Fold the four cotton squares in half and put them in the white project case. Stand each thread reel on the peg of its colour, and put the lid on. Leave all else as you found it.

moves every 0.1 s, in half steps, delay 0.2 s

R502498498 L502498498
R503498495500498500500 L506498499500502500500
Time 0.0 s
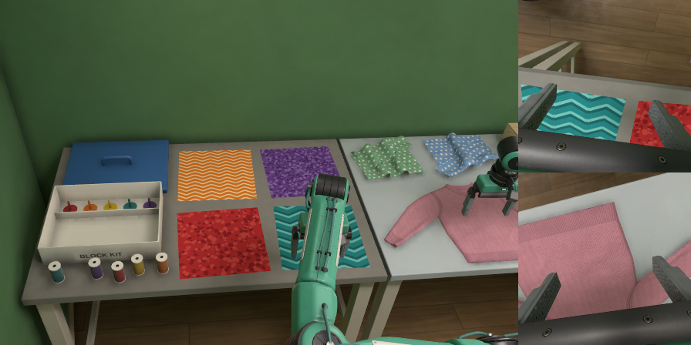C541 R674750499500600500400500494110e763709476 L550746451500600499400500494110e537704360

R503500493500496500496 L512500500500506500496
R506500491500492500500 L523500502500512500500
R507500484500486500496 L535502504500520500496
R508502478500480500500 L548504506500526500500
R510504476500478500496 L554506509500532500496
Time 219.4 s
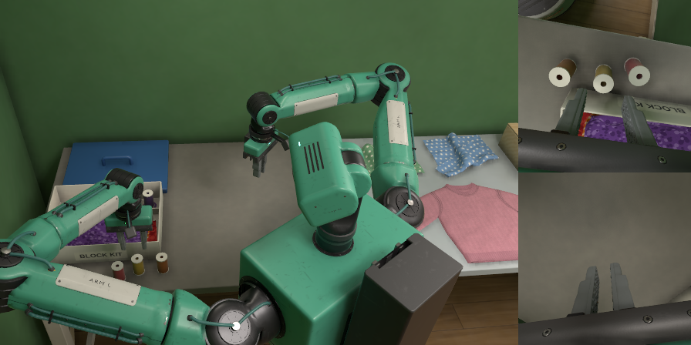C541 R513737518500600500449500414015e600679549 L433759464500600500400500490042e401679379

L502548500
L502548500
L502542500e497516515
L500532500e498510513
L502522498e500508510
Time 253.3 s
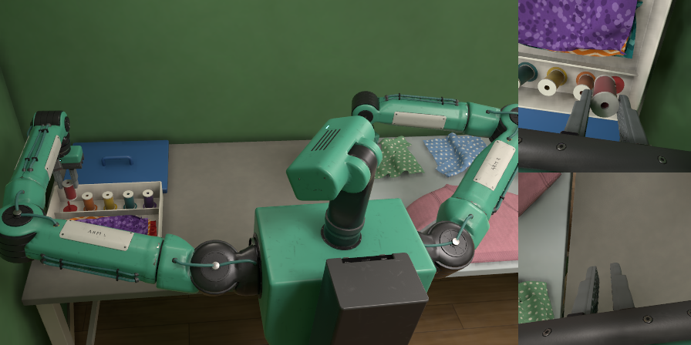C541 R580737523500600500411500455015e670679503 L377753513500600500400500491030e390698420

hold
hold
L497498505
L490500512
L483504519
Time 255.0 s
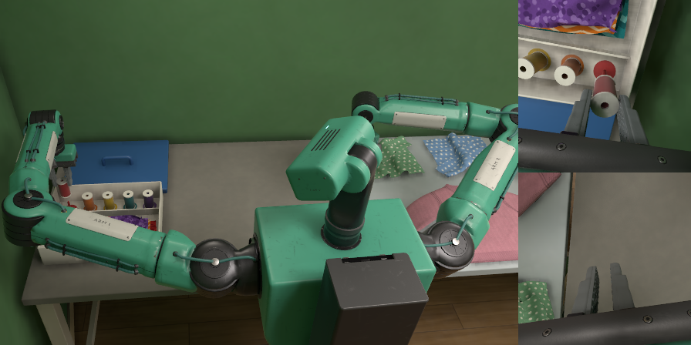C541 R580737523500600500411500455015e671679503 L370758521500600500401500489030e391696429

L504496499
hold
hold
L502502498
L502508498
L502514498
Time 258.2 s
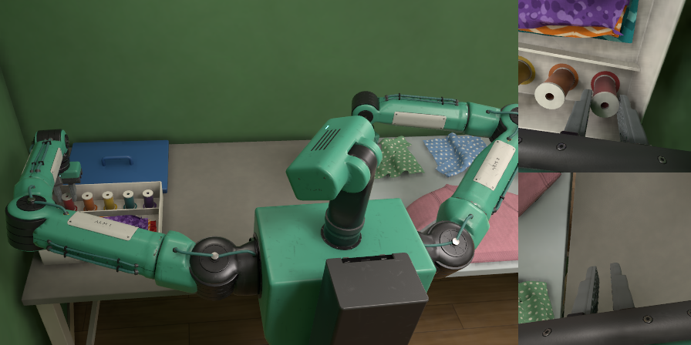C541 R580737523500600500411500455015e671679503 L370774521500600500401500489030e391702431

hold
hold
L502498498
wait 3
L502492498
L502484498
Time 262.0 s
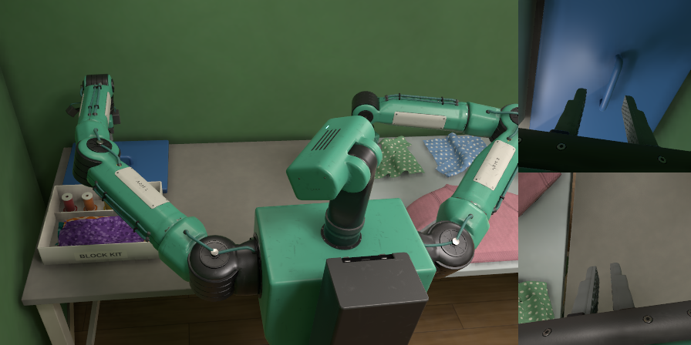C541 R580737523500600500411500455015e671679503 L395758568500600499479501598043e415697477

hold
hold
hold
hold
hold
L504508497
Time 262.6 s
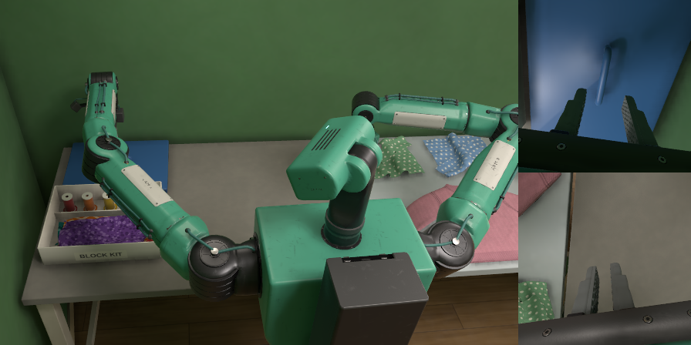C541 R580737523500600500411500455015e671679503 L396758572500600500489500599043e418698480

L504520497500500500496
L501534496
L501544496502500502497
L503546495e501516506
L503542495500500500500e508516509
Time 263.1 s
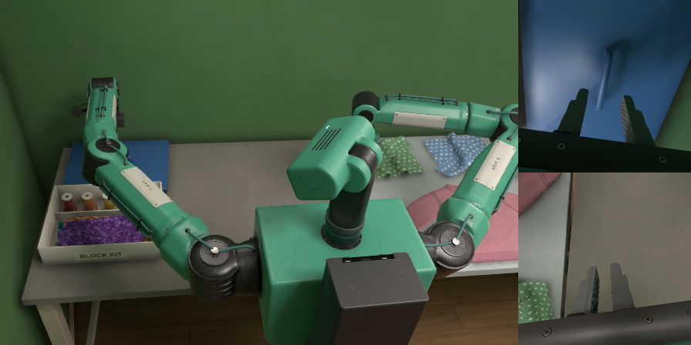C541 R580737523500600500411500455015e671679503 L397764571500600500489500599036e418700480

L504536497
L504532497500500500497
L502528498
L502524498
L502518498
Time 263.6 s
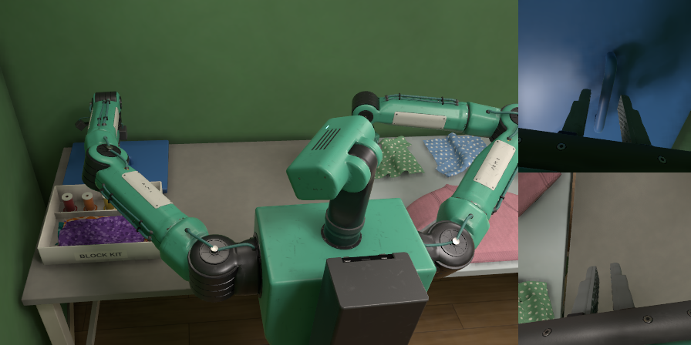C541 R580737523500600500411500455015e671679503 L397775571500600500489500599033e417705480

L502512498
L502506498
hold
hold
hold
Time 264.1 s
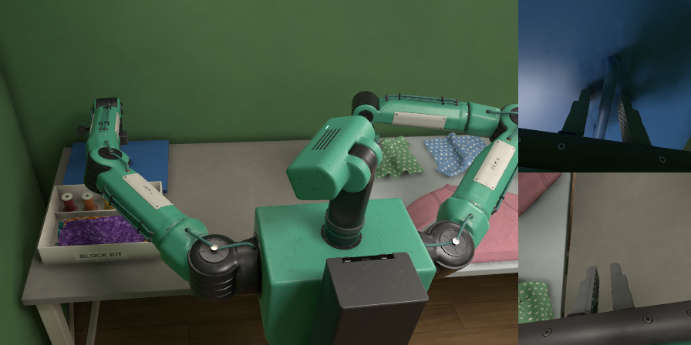C541 R580737523500600500411500455015e671679503 L397780571500600500489500599033e418707481

L502496498500500500467
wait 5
L502494498
L502490498
L502480498
L504470497
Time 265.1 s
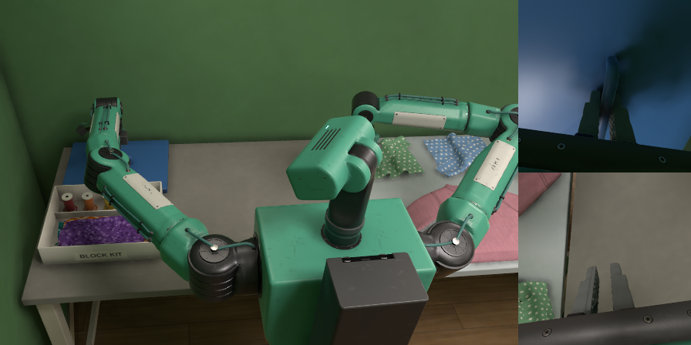C541 R580737523500600500411500455015e671679503 L397780571500600500489500599011e418707481

L504462497
L504456497
L502450498
L502446498
L501446496e509474505
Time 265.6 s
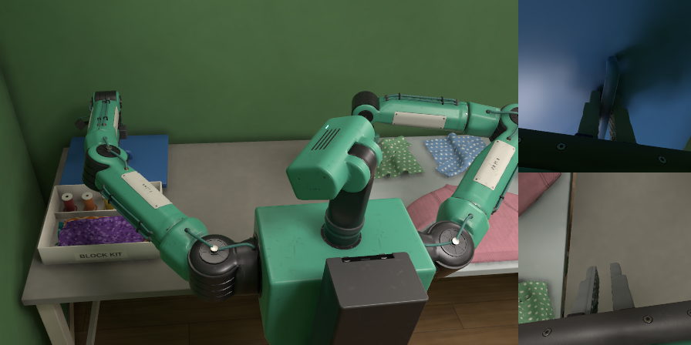C541 R580737523500600500411500455015e671679503 L397773571500600500489500599011e417704480

L503444495
L505446493
L504452487
L503460473
L505470460
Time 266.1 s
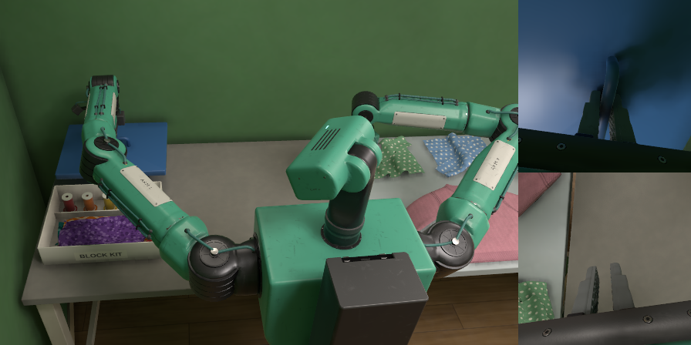C541 R580737523500600500411500455015e671679503 L397759571500600500489500599011e417697479

L507478448
L508486440
L507492436e463488442
L507494436
L509496435
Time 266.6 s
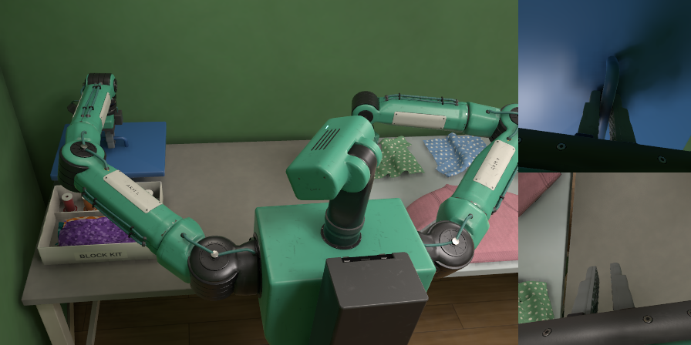C541 R580737523500600500411500455015e671679503 L398753560499600500489500599011e407693466

L508498433
L507498434
L507498434
L509496435e478508447
L508496433e480508445
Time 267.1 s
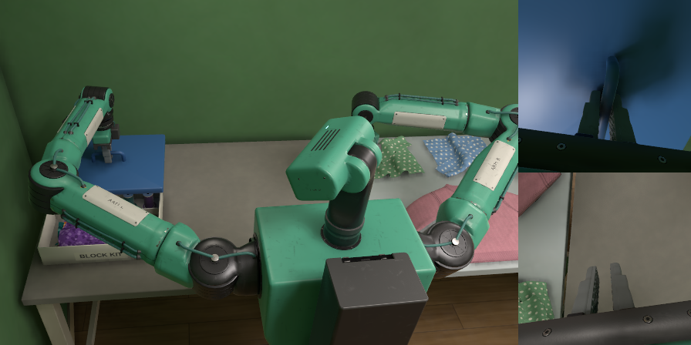C541 R580737523500600500411500455015e671679503 L399753542499600500489500599011e398693448

L508498433e482512446
L507500434e484514446
L507500436e487516448
L509498435e489518447
L508498440e491520449
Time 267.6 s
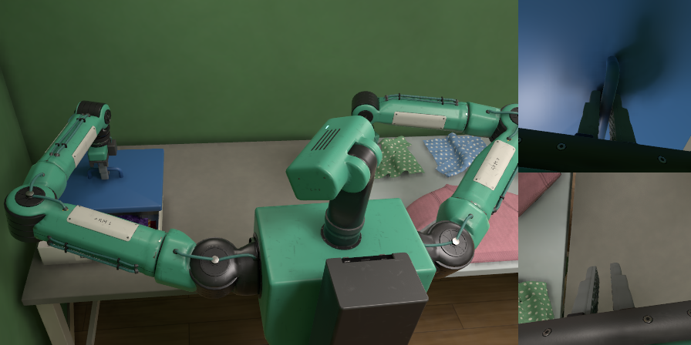C541 R580737523500600500411500455015e670679503 L400753524499600500489500599011e392696430

L507500446e494516454
L506504454
L505506460
L504506467
L503504473
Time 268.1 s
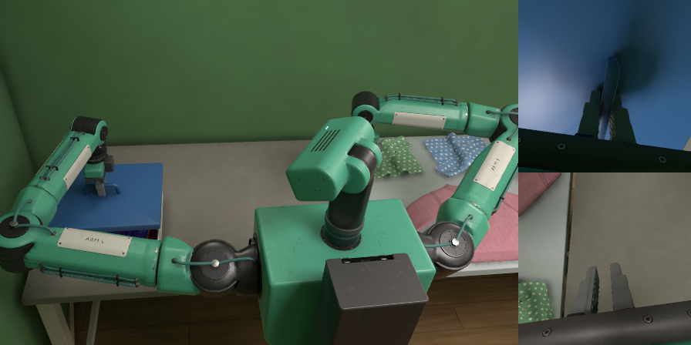C541 R580737523500600500411500455015e671679503 L402755509500600500489500599011e389702416

L503502481
L504498489
L503496493
hold
hold
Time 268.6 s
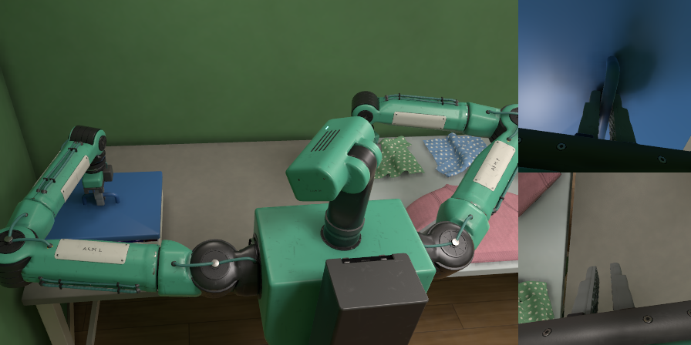C541 R580737523500600500411500455015e670679503 L402757503500600500489500599011e389705410

hold
L504498499
L504502499
L502504500
L502506500
L502506500
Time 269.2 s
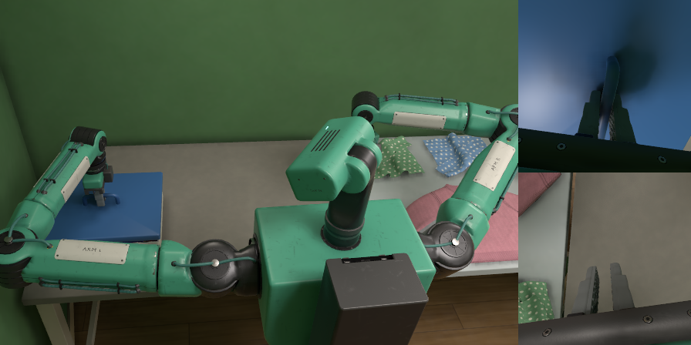C541 R580737523500600500411500455015e670679503 L402757502500600500489500599011e389705410

L504504499
L504504497
L502504498
L502502498
L502502500
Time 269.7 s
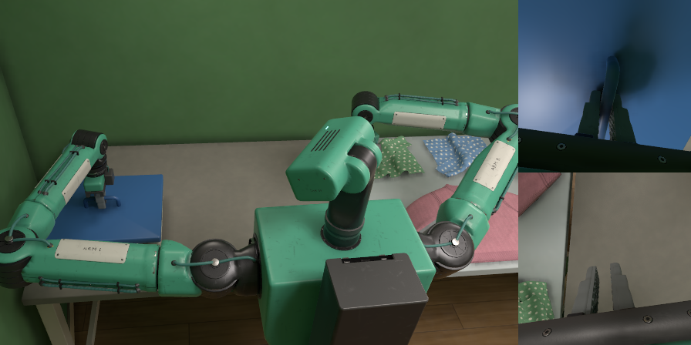C541 R580737523500600500411500455015e670679503 L402760503500600500489500599011e389705410

L502502500
L502500498
hold
hold
hold
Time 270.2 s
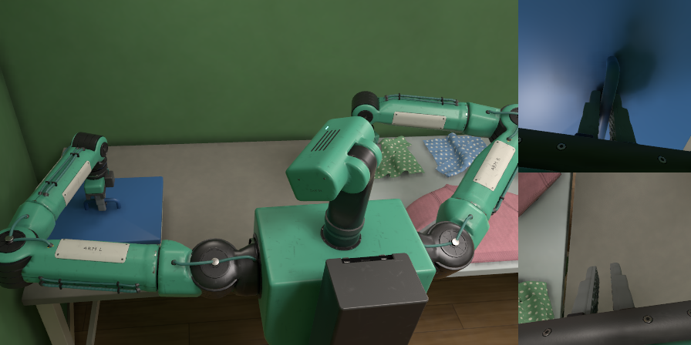C541 R580737523500600500411500455015e670679503 L402762503500600500489500599011e389706410

L504496499
L504498499
L502500498
L502502498
L502502498
L504502497
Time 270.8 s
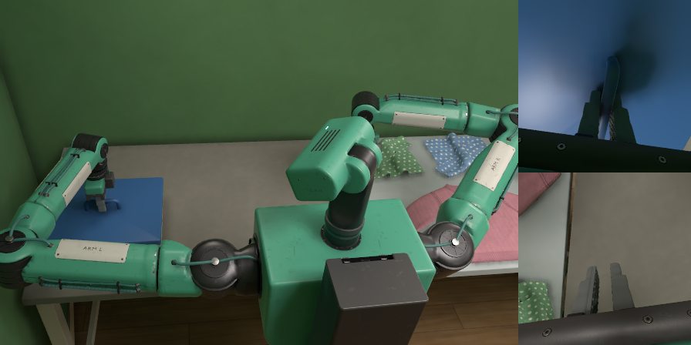C541 R580737523500600500411500455015e670679503 L402763503500600500489500599011e389706410

L504502499
L502504500
L502504498
L502504498
L502506498
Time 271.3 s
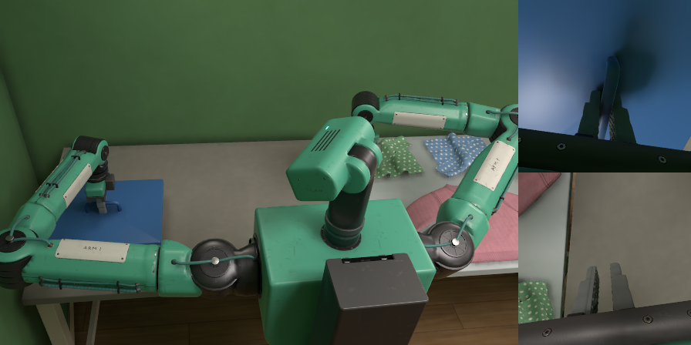C541 R580737523500600500411500455015e670679503 L402765503500600500489500599011e389706410

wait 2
L502508498
L502510498
L502514498
L502516498
L502520498
L502524498
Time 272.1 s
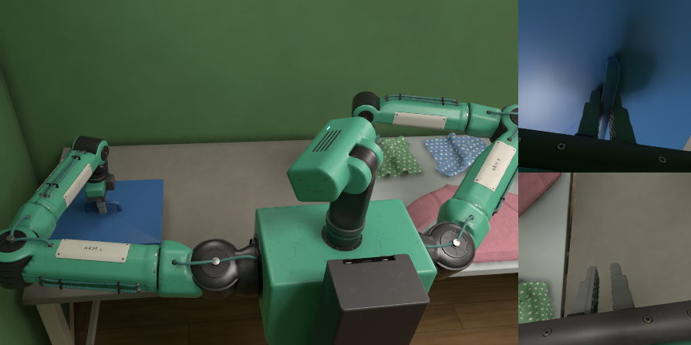C541 R580737523500600500411500455015e670679503 L402765503500600500489499599011e389706410

hold
L501526496
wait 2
L502528498
L502530498
L502534498
L501536496
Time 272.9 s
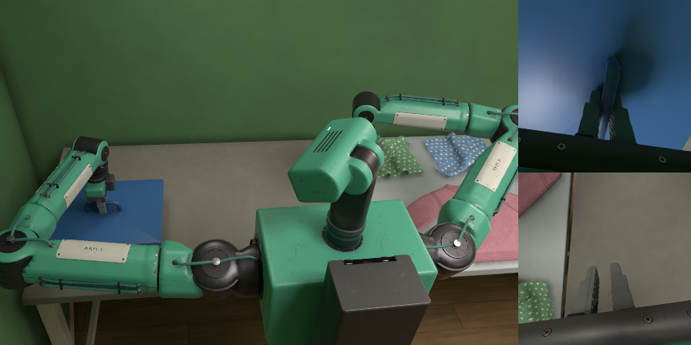C541 R580737523500600500411500455015e670679503 L402765503499600501489499599011e389706410

L501536496
L501534496
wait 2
L500530498
L500526498
L500520498
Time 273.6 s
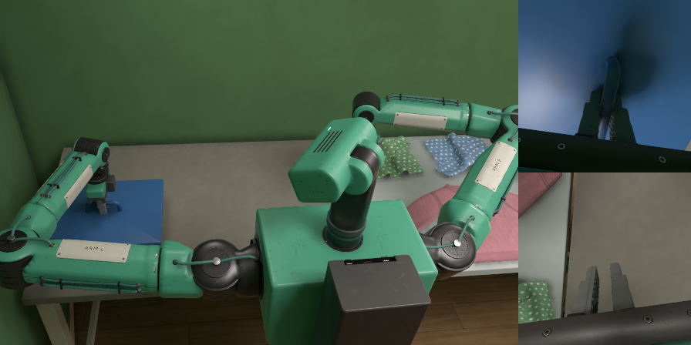C541 R580737523500600500411500455015e670679503 L403766503499600501489499599011e389706410

L502514498
L502510498
L502504498
L502498498
L502492498
L501488496
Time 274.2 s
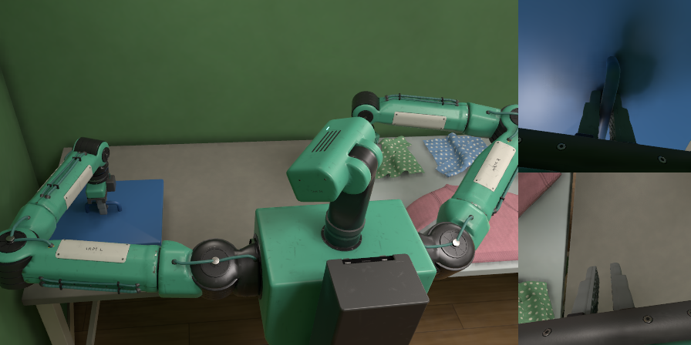C541 R580737523500600500411500455015e670679503 L403766503499600501489499599011e389706410

L503486495
L504488497
L502490500
L502490500
hold
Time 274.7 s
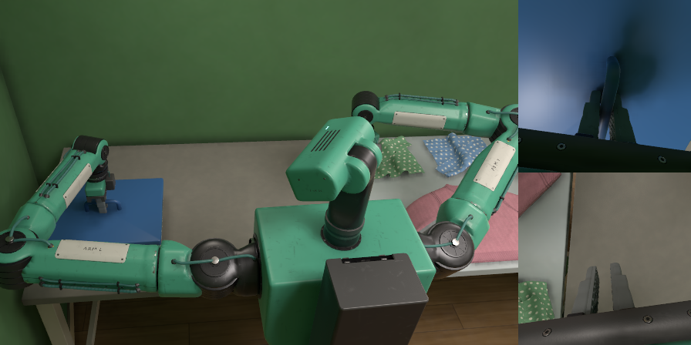C541 R580737523500600500411500455015e671679503 L402764503500600500489500599011e389706410

hold
hold
L502492498
L502486498
L502482498
L502480498
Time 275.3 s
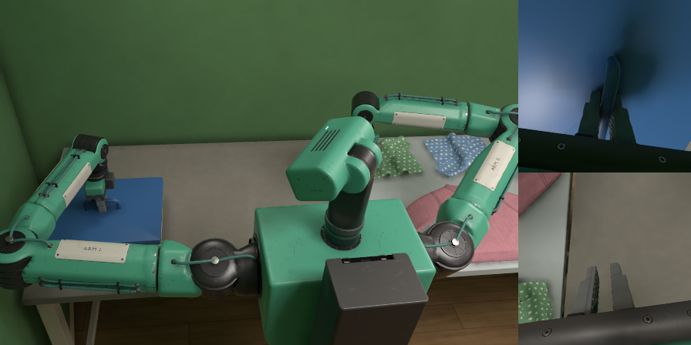C541 R580737523500600500411500455015e670679503 L402763503500600500489500599011e389706410

L502482498
L502486498
L502494498
L502500498
L502506498
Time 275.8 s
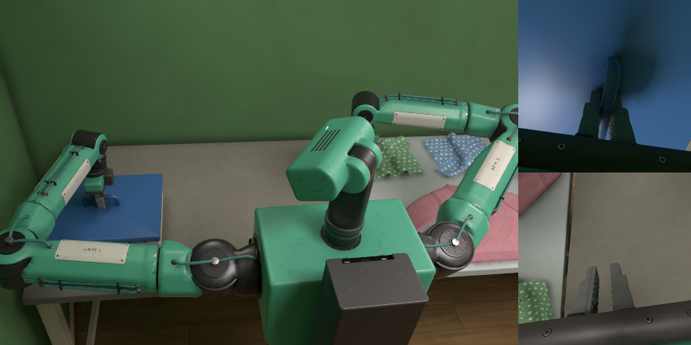C541 R580737523500600500411500455015e670679503 L402760503500600500489500599011e389706410

L504506499
L504506499
L502506498
L502506498
L502506498
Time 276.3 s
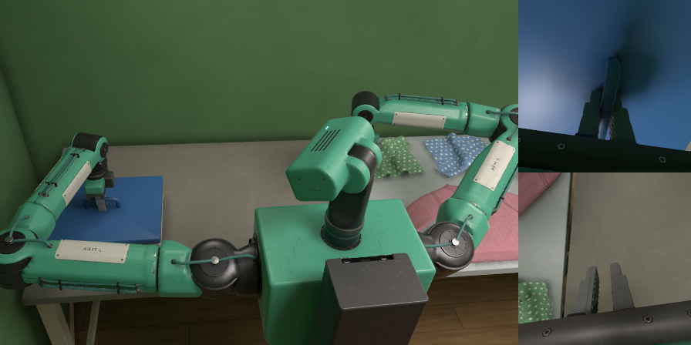C541 R580737523500600500411500455015e670679503 L402763503500600500489500599011e389706410

L504506497
L504506499
L502506500
L502506498
L502504498
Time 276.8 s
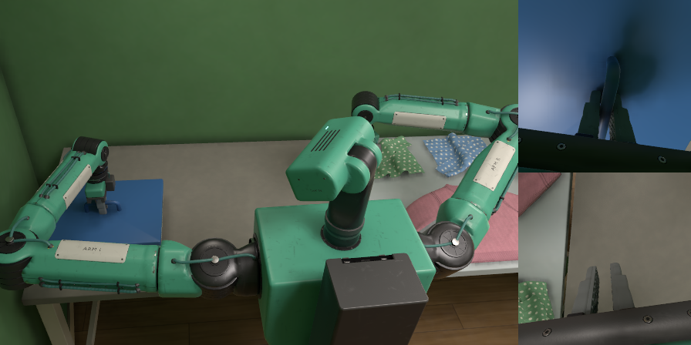C541 R580737523500600500411500455015e670679503 L402766503500600500489500599011e389707410

L502508498
L502512498
L502516498
L502520498
L502524498
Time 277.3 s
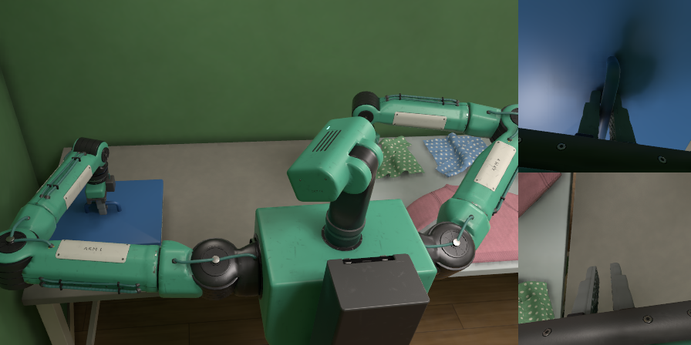C541 R580737523500600500411500455015e670679503 L402766503499600500489499599011e389707410

L502528498
L502532498
L502536498
L502540498
L501542496
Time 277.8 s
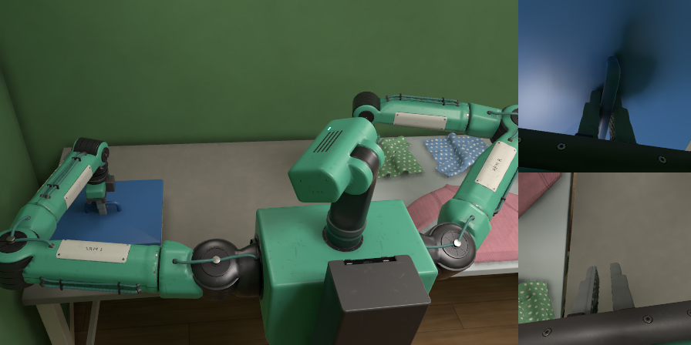C541 R580737523500600500411500455015e670679503 L402766503499600501489499599011e389706410

L501544496
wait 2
L502542498
L502538498
L502532498
L502526498
L502518498e502494502
L502512498
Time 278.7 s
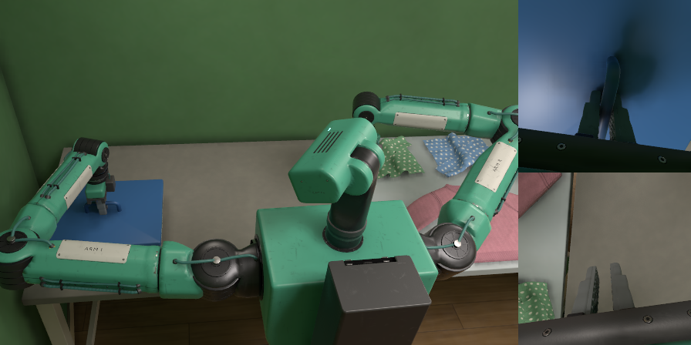C541 R580737523500600500411500455015e670680503 L402766503499600501489499599011e389707410

L504506497
L504500497
L502498498
L502496498
L504494497
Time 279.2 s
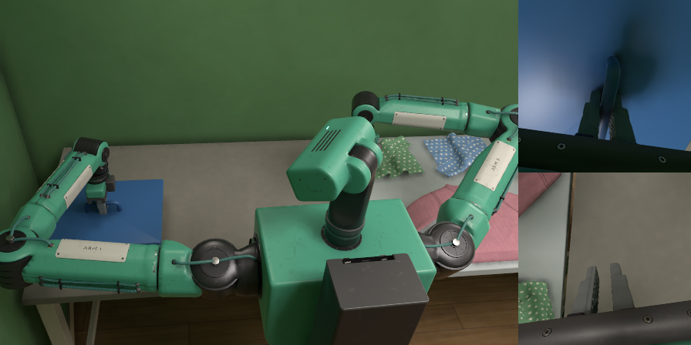C541 R580737524500600500411500455015e670679503 L402766503499600500489499599011e389706410

L504492497
L502490498500500498500
hold
hold
hold
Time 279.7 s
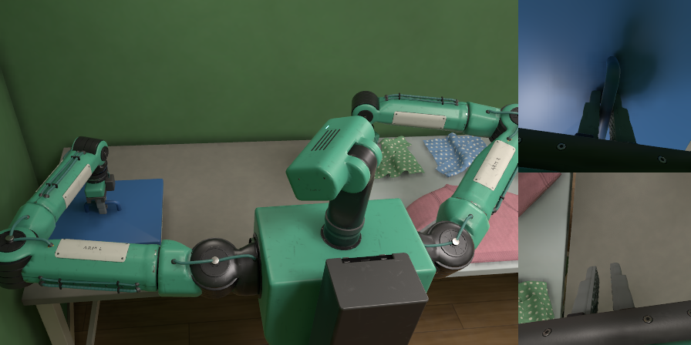C541 R580737523500600500411500455015e670679503 L402765503500600500489500599011e389706410

L504496499
L504498499
L502500498
L502502498
L504502497
L504502497
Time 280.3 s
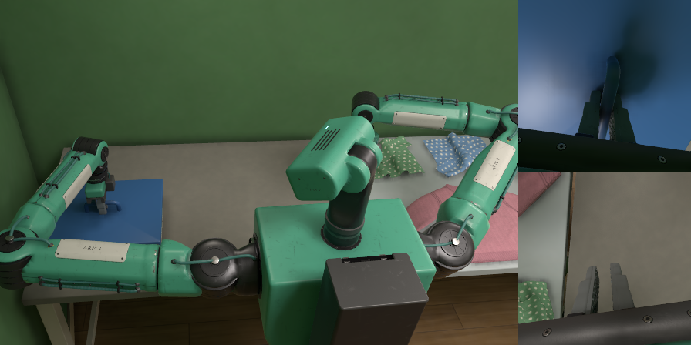C541 R580737523500600500411500455015e670679503 L402766503500600500489500599011e389706410

L504502497
L504504497
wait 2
L504502497500500498507
L504504497500500498513
L504500497
L501496496498500498515
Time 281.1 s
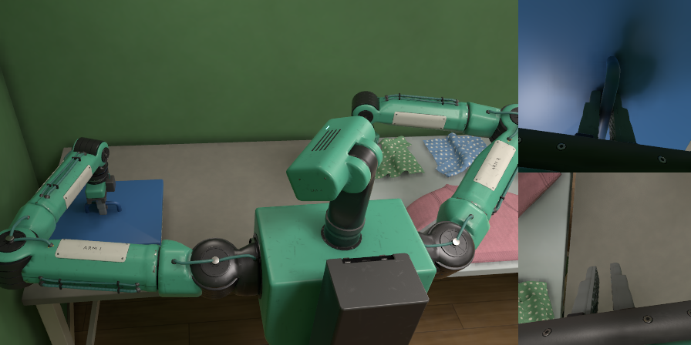C541 R580737523500600500411500455015e670679503 L402766503499600501489499599011e389706410

L501486496
L504470497500500500512
L504454497
L504442499500500500511
L506438501
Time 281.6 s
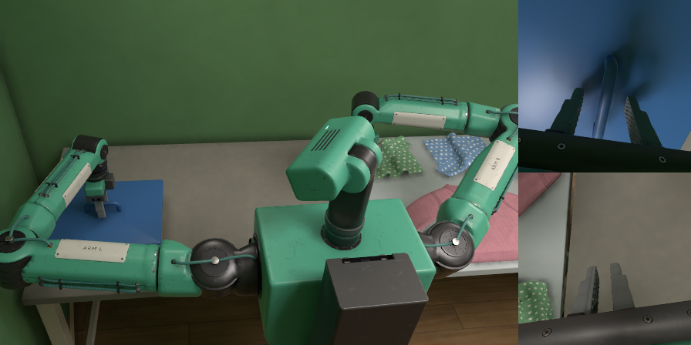C541 R580737523500600500411500455015e670679503 L402763503500600500489500599051e389706410

L515438503500500500511
L530442507
L545444512500500500507
L558448518500498500500e505466538
L567458521500496500500
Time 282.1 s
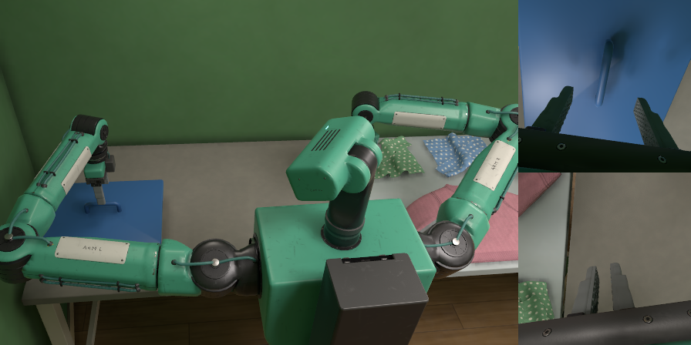C541 R580737523500600500411500455015e670679503 L406747504500600500489500599073e389703412

L579470522500492500500
L588482525500488500500
L590486529500486500500e515464560
L592486528500486500500e519458562
L592484526500486500500
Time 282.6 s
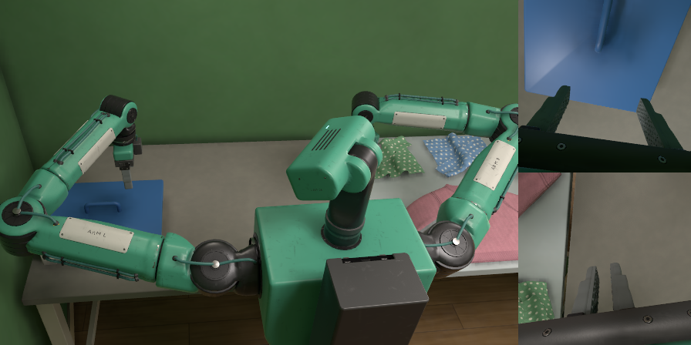C541 R580737523500600500411500455015e670679503 L425737510500600500483500599080e391695424

L592486526500488498500
L592488526500488498500
L590486527500486500500
L590486527502486500500e539464568
L588486525502488500500e542462564
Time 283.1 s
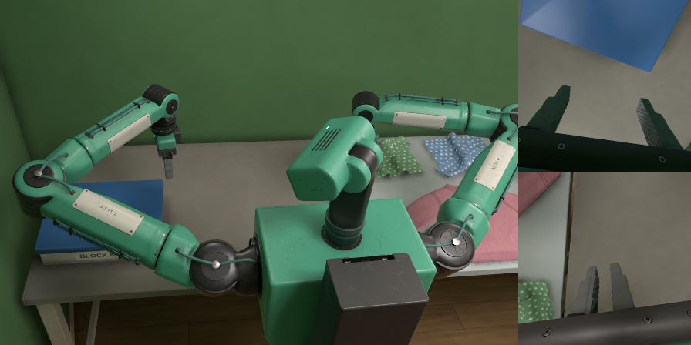C541 R580737523500600500411500455015e670679503 L450734518500600500471500596080e397685442

L573488520500490500500e538472556
L551492515500492498500e527484540
L526496508
hold
hold
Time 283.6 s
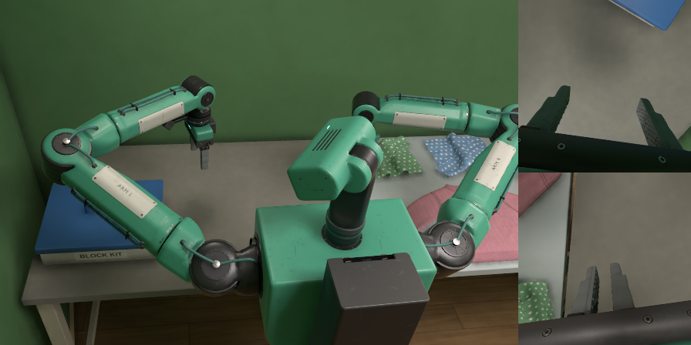C541 R580737523500600500411500455015e670679503 L471732525500600500460500592080e407677457

hold
L502498498
hold
hold
hold
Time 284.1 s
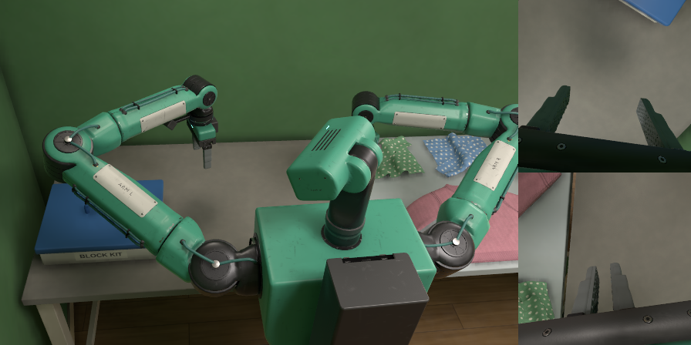C541 R580737523500600500411500455015e670679503 L472732525500600500460500592080e407677457

hold
hold
hold
hold
hold
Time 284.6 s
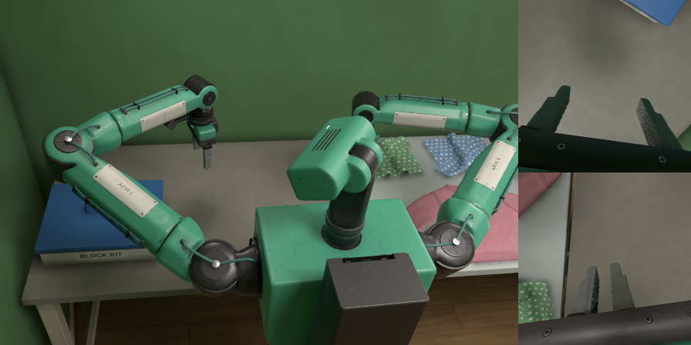C541 R580737523500600500411500455015e670679503 L472732525500600500460500592080e407677457

done
